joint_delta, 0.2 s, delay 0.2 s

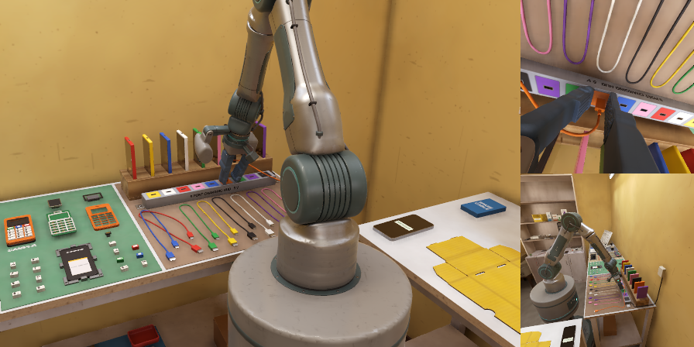R joints -12 30 119 36 14 -44, 556 150 48, 28 21 -94, -39 92 8, 24. Torso joints 171. Base. Camera -764 212 622, 91 -11 -39, -11 -99 3

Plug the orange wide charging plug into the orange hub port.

R501488512508502492505 B500500500
